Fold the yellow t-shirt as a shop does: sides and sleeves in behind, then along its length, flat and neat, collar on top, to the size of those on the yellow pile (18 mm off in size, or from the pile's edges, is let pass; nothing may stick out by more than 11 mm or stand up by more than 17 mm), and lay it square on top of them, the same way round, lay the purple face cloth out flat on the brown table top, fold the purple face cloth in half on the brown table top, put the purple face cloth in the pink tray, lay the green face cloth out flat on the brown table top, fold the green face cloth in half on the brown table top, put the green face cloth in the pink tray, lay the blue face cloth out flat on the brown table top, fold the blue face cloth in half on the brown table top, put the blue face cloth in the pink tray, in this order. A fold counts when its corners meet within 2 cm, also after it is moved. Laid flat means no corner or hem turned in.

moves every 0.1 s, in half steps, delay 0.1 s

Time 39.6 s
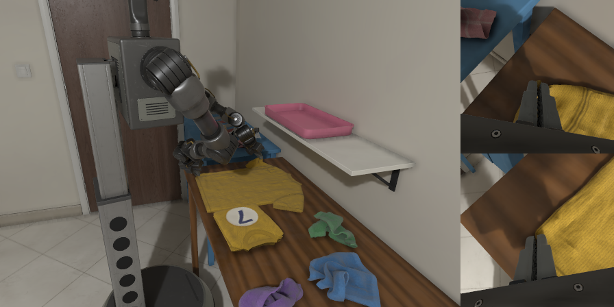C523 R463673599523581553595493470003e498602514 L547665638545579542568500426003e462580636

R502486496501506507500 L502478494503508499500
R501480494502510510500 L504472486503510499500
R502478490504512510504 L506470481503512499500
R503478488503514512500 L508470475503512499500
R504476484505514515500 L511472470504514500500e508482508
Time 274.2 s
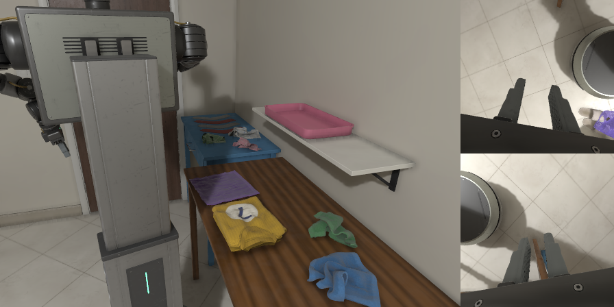C523 R387623577478597502447486584020e455529596 L332623542515596525552514416033e279527491

B514500500
B526500500
B537500500
B547500500
B555500500
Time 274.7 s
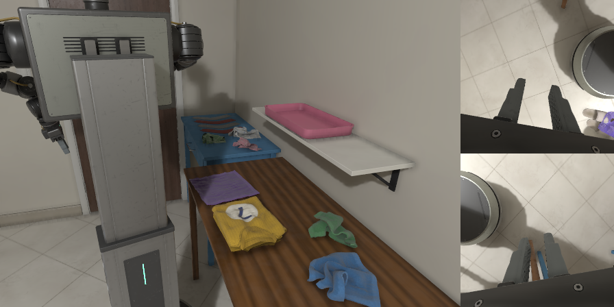C523 R382622587477597503447486584020e450529604 L327622553515596525552514416033e274527499

B560500501
B562500501
B564500501
B563500501
R500500500 B559500501
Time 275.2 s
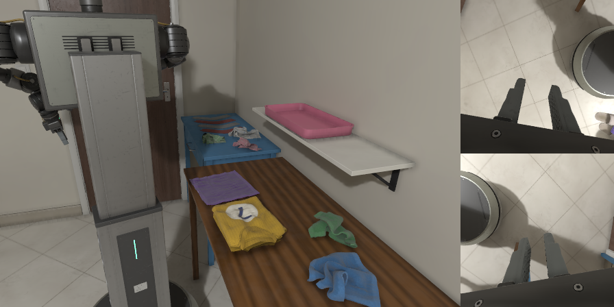C523 R365622616478597502447486584020e434529632 L310623581515596525552514416033e259527527

B553500500
B544500500
B535500500
B524500501
B512500500
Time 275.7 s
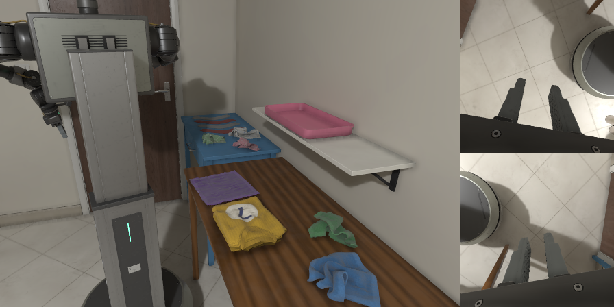C523 R353623638478597502447486584020e421529655 L298623603515596525552514416033e246527549

B502500498
B499500493
B499500486
L502498501 B500500479
R502502505 B500500472
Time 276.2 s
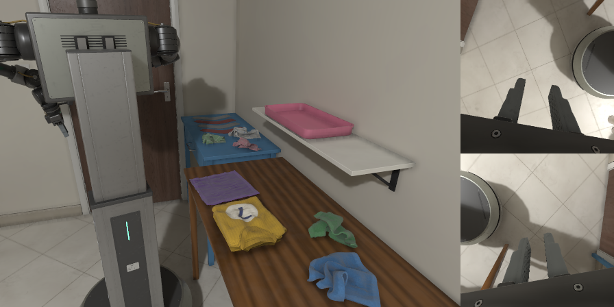C523 R356622639478597503449486585020e422529657 L300622605515596525550514415033e245527554

B500500466
R502500501500502500500 L501500503 B500500460
L504498500 B500500456
B500500450
R502500501 B500500444
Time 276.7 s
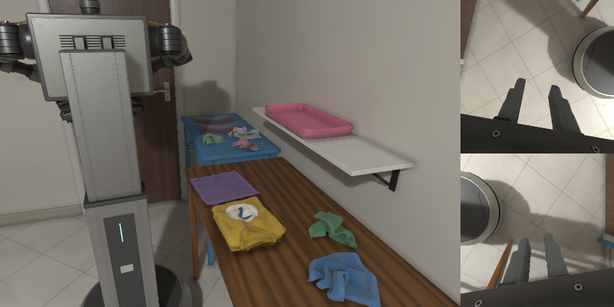C523 R373622643479597506462486592020e440529652 L313623618519596522538514408033e251527573

B500500438
B500500435
B500500431
B500500427
B500500423
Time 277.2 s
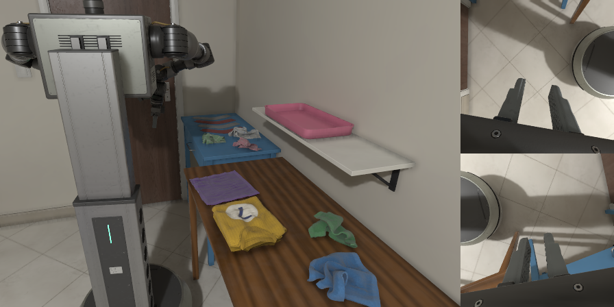C523 R403623644481597511485486598020e469529637 L339623634524596517515514402033e267527603

B500500420
R502500498 L502500500 B500500418
B500500415
B500500414
B500500414
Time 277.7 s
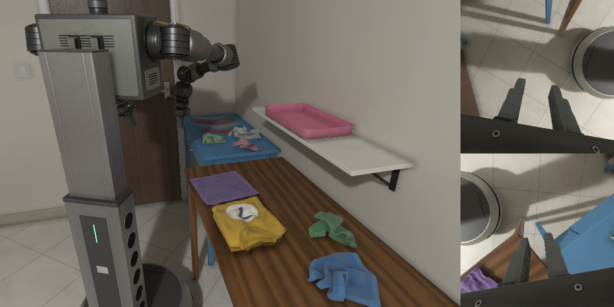C523 R440623634485597516515486598020e500529608 L376623644528596509485514402033e298527636

B500500413
B500500412
B500500414
B500500414
B500500417
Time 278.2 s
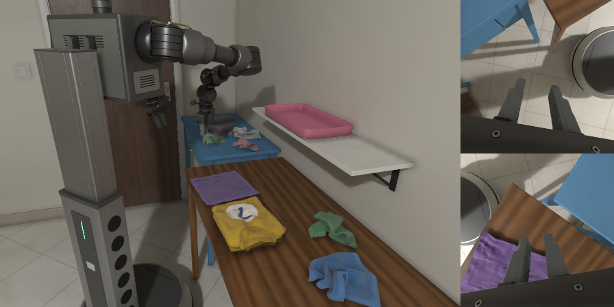C523 R473623612491597520545486588020e523529568 L416623642529596500455514412033e340527659

B500500417
B500500420
B500500424
B500500429
B500500432
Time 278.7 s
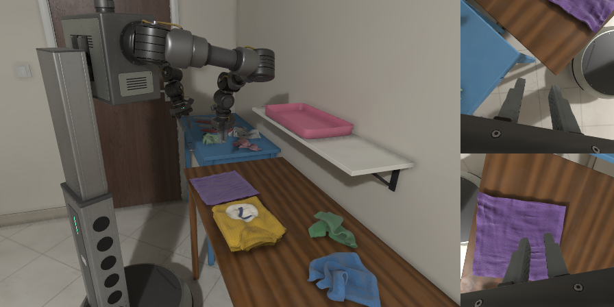C523 R497623583497597522569486571020e531529527 L450623629528596492431514429033e383527668

B500500436
B500500440
B500500446
B500500452
R499500502 B500500457
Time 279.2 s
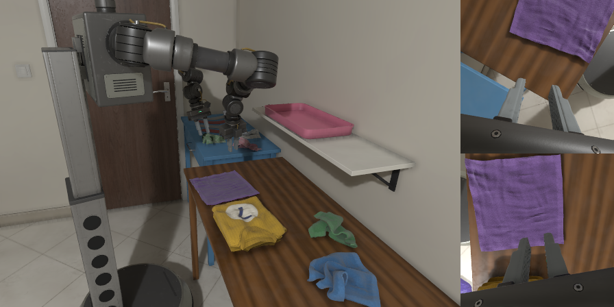C523 R509623558502597522583486554020e529529494 L473623612525596486417514446033e418527665

B500500462
L499500502 B500500469
R499498502 B500500475
B500500481
L497500501 B500500487
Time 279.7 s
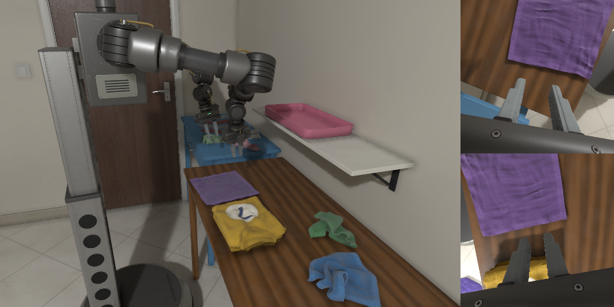C523 R512623544505597522589486543020e525529476 L484623602523596483411514457033e437527660

R499500502 L497500503
hold
hold
hold
hold
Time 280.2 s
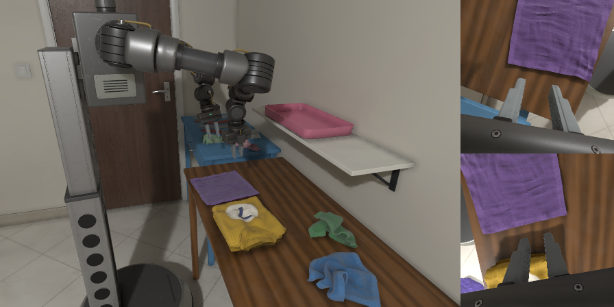C523 R513622542505597522590486542020e523529473 L485623601523596482410514458033e439527659

hold
R500502500 L500502500
R500514500e500514500 L500514500e500514500
R500530500e500532500 L500530500e500532500
R500548500e500548500 L498548499e500546500
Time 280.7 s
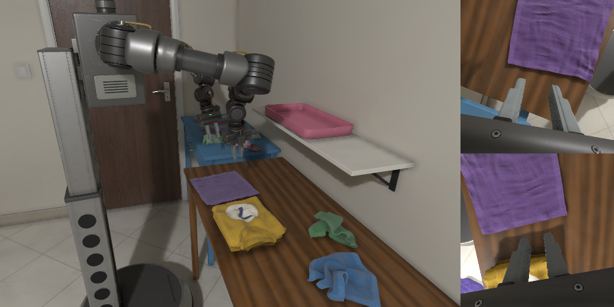C523 R513624542505597522590486542020e524530473 L485625601523596482410514458033e439528659

R500556500e498554499 L500556500e500554500
R500556500e498554499 L500556500e500554500
R500550500e500550500 L500550500e500550500
R500546500e500546500 L498546499e500548500
R498536499e502538501 L500536500e500540500
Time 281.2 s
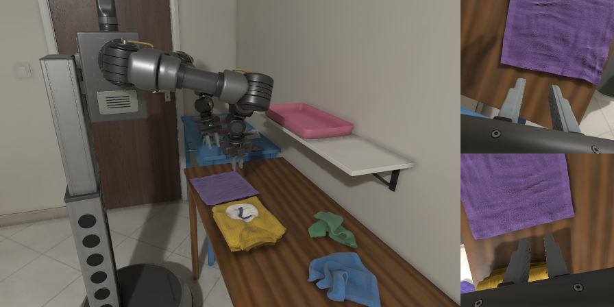C523 R513638542505597522590486542020e523542473 L485638601523596482410514458033e439540659

R498520499e503522499 L500520500
R500506500e503506499
hold
hold
hold
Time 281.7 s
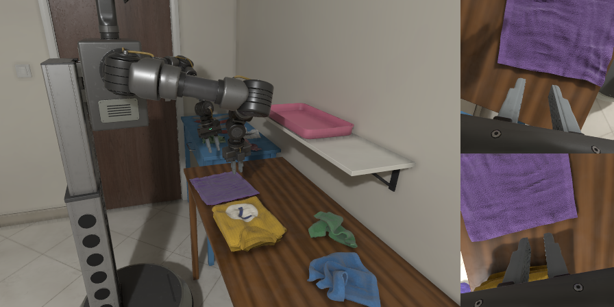C523 R513641542505597522590486542020e524547473 L485641601523596482410514458033e439546660

hold
R508504507499500502511 L512504502499500502497
R519506513499500504500 L524506504500500506500
R531512521496500507500 L540512507499500510500
R541520528494500511500 L552518509500500513500
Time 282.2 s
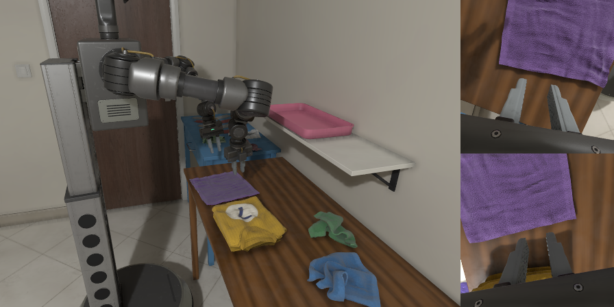C523 R515642544504598521590488542031e524547474 L488642601521596482410511458030e441546658

R547526530494500513500 L556526510500500513500
R547530530494500513500 L556530510499498515500
R544534527494500513500 L553534511499498515500
R540538524494500513500 L549538512499500515500
R542544520494500513500 L545544511499500515500
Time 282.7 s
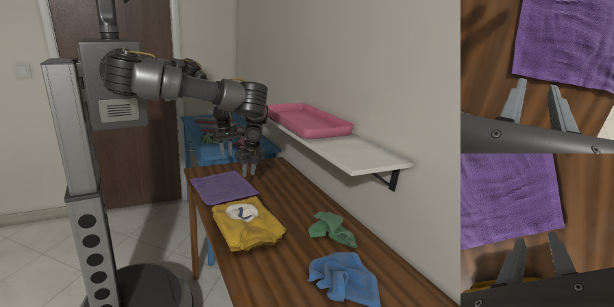C523 R526649551492598515590500543031e521551486 L501649604509598481410500457030e451548648

R541550516494500511500 L543546510500500513500
R536552512 L537552510501500509500
R531554508 L530554512
R523546506 L521544507
R515532505 L513532504
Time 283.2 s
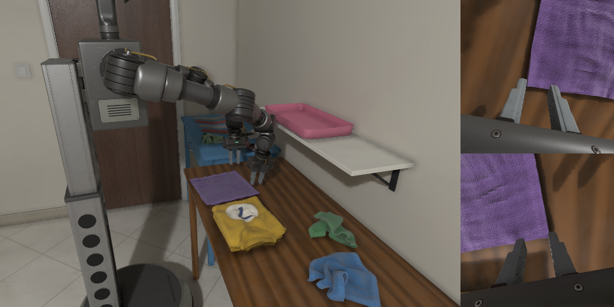C523 R535662554486598512590508543031e513559503 L510662606500598481410492458030e460557632

R508516503 L508518503
L503508503
hold
hold
hold
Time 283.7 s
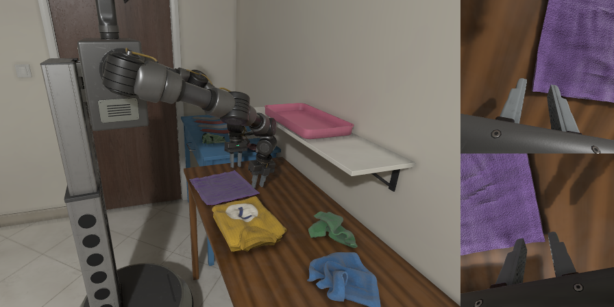C523 R536665555486598512590507543031e509563508 L512665607501598481410493458030e461560628

R499506502 L498506499
R499514504500498500500 L497512497500498500500
R499520504 L496520494
R499522504 L497522495
R497524501 L497522497501498498500
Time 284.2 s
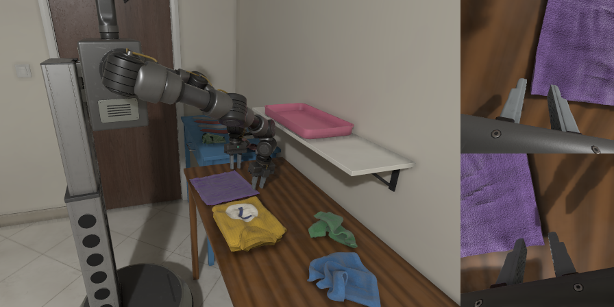C523 R536668555486598512590507543031e507565510 L511668606501598481410493457030e461562627

R497524503500498500500 L497522495
R497522501 L497520497500498500500
R499516504 L497518497
R499510502
hold
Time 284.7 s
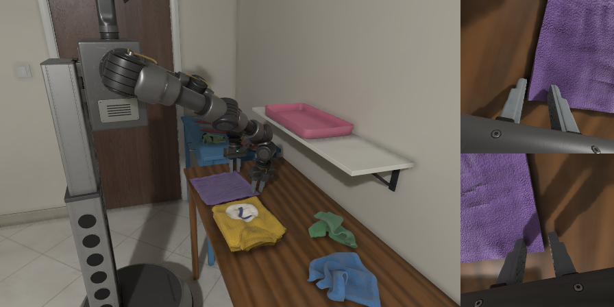C523 R536673556486598512589507544031e500571516 L511673605502598481411493456030e460566624

hold
hold
R500504500 L499504497
R499508502 L499510497
R497510501 L499510497
R497508501 L500508500
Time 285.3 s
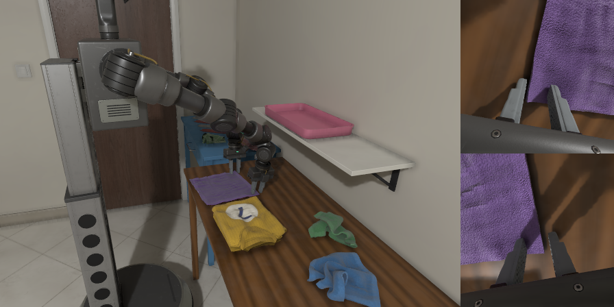C523 R536674556486598512589507544031e498572517 L511674605502598481411493456030e460567623

R500508500 L501506498
hold
R500506500
hold
hold
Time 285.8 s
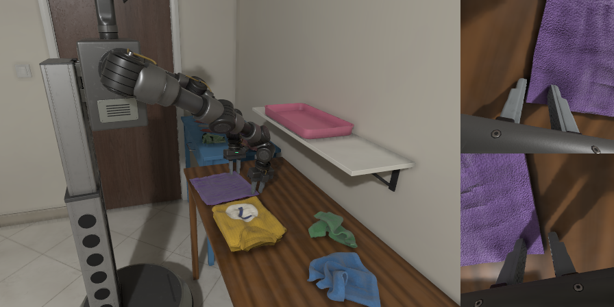C523 R535674556486598512589507544031e497573517 L510674605502598481411493456030e460568622

hold
hold
R498506499502500501497 L500506500500500500497
R496504499 L498506499500500500496
R495504496 L497506497500500500508
R495504496500500500497 L493504496
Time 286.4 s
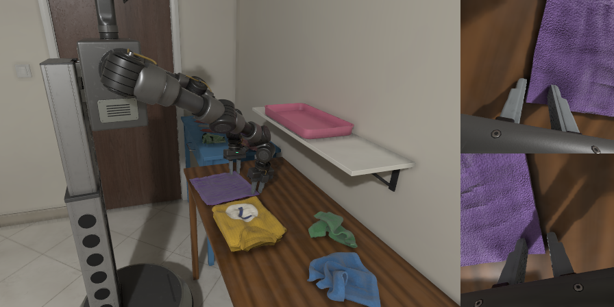C523 R535674556486598513589507544028e498573517 L511674605502598482411493456029e460567622

R493504496 L493504496501498498497
R493504496500500500497 L494504498
R493504496 L494504498500500500500
R494506498500500500497 L494506498500502500497
R494504498
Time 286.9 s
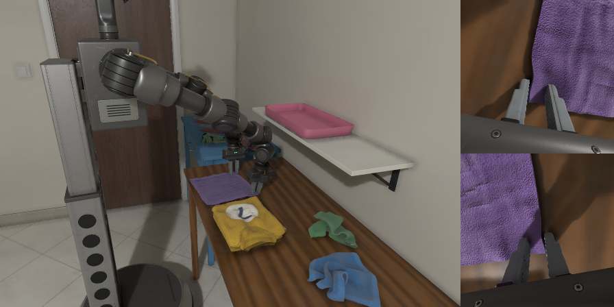C523 R534674556486598513589507544021e501572514 L509674604502598482411494455023e459567624

R496506499500500500497 L496506499500500500497
hold
R498504499499500502497 L500504500500500500497
hold
R500506500500500500497 L500506500500500500497
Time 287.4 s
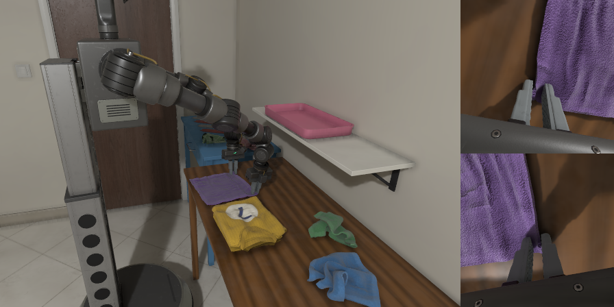C523 R533674555486598513589507544013e501571514 L508674604502598482411493455014e459567625

L500506500
R502506501500500500497 L502506501500500500497
hold
R500506500 L501506503500500500497
hold
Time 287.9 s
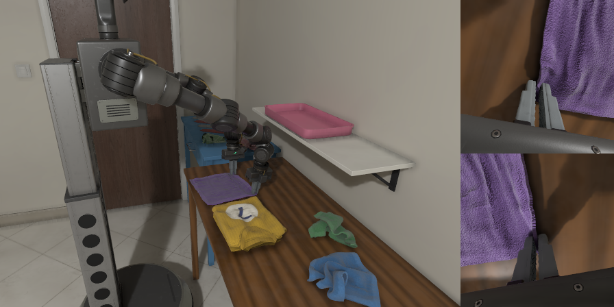C523 R533674555486598513589507544006e500572515 L508674604502598482411493455007e459567625

hold
hold
R500506500500500500497 L501508503500500500497
hold
L502506501e493514496
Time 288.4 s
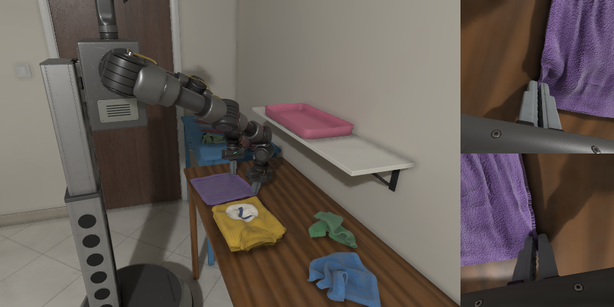C523 R533674555486598513589507544004e501571514 L508674604501598481411493455003e459567625

L502506501501500498504e489522501
Le485530499
Le487532496
R500506500500498500504 Le490528492
Le490526492
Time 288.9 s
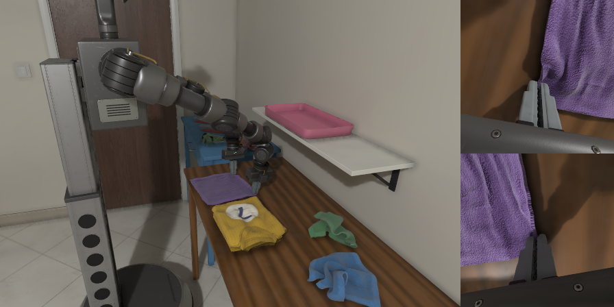C523 R533674555486598513589507544003e500571514 L509674604502598481411494455003e457572625

Le491528491
Le491526491
Le491526491
hold
R501504498 Le494516494
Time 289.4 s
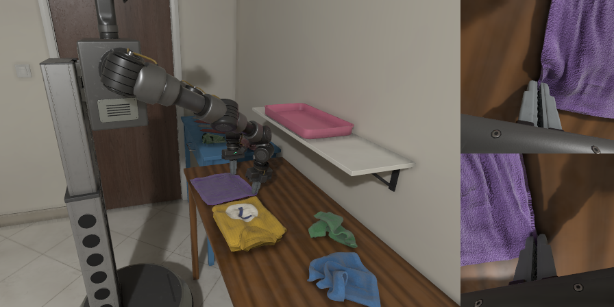C523 R533674555486598513589507545003e500572515 L509674604502598481411493455003e454577623

R501502498 L499504502
R499500497501500498500 L499500502
R498498499 L499498502503500499500
R497492497501500496500 L497490501503500497500
R494480498504500495500 L496480499502500494500
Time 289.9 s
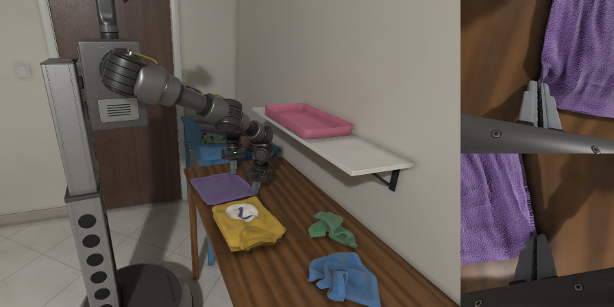C523 R533674555487598513589506545003e503570512 L509674604503598482411494455003e453579623

R495468496504500493500 L492470497503500492500
R491464495507500492500 L489466494503500491500
R485462493508500490500 L485464493506502489500
R480462489508500490500 L481462494504502489500
R477462488508500490500 L478462491504500487500
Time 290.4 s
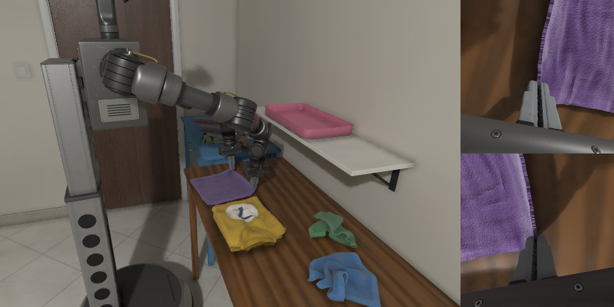C523 R531666554494598517589497545003e513565496 L506666603510598485410503456003e446580633

R475464487508500488500 L472466489504500487500
R471468486509498486500 L471468486507500485500
R467470485509498486500 L469470485507500485500
R465474484509500486500 L467474485508502484500
R464476482509500484500 L465476486508502484500
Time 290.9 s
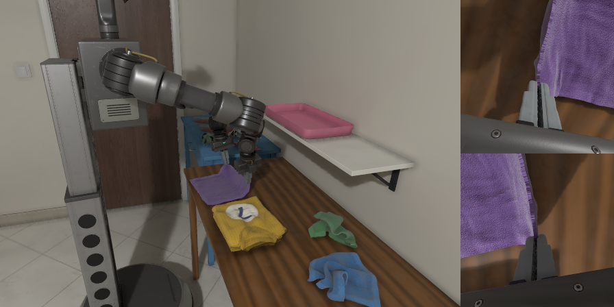C523 R524657551505597524588484544003e519562480 L499657600522597491412516456003e437582642

R464480482509500484500 L465478486508500484500
R462480481509500486500 L463482484507500485500
R462484481509500486500 L463484484508500484500
R462486481509498484500 L461488483508502484500
R462492481510498482500 L461490483508502484500
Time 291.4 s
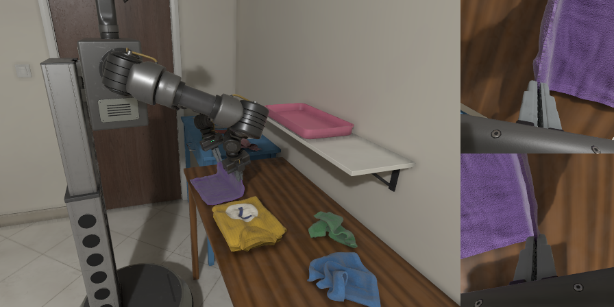C523 R515652546517593532585470543003e520562469 L490652596536593496415531458003e428585647

R460494480510500482500e495514471 L460494482508500484500
R458498480509500484500 L461498483508500482500
R461498479509500484500 L461500483508502482500
R460502480509500484500 L461502483508502482500
R460504480512500483500 L461504483506500481500
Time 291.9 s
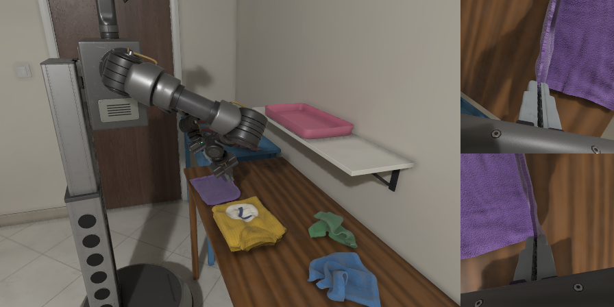C523 R505651541530587539580454540003e518566462 L481651591549587502420546462003e419590649

R468506483509498486500 L468506481505500485500e466492525
R475508485508498490500 L475506485504500489500e499470529
R482508492505500491500 L484504486503502491500e540452524
R484510492505500491500e484526480 L484508491503502491500e565444513
R485508495505500491500e482526484 L487510489503500492500e589446494
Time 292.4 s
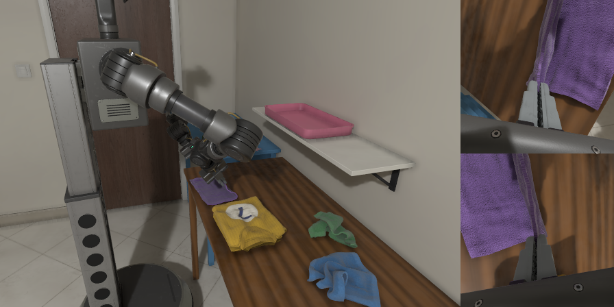C523 R498653538538581545574444537003e514573454 L474653587558581505425556464003e414587654

R486508491504500493500e483524488 L484510497504498493500e601450475
R485508493506500494500e488522498 L488508498504500493500e592470457
R487510494506500494500e487522506 L487510500504500493500e564504446
R489510494505500491500e485524512 L489512503504498493500e540532437
R491510497505500491500e481530513 L491514503503498491500e511554441
